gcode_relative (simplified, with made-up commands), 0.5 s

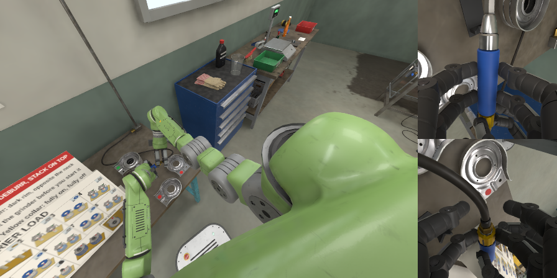R 532 -41 165, -47 37 -80, -84 9 53, 36, tips 19 -26 147, 18 25 147, -18 14 147, -18 -17 148. L 534 26 162, 59 -12 -79, 80 7 59, 16, tips 19 16 146, 18 -16 146, -18 -16 146, -18 16 146. Base. Camera 96 -43 850, 49 -35 -80, -57 -82 0

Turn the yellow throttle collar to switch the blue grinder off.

T1 G91 G1 X0.8 Y-0.2 Z-1.0 A-0.3 B-14.2 C2.0 S36.2
T2 G91 G1 X1.3 Y-0.3 Z0.1 A0.0 B22.1 C-3.2 S1.2
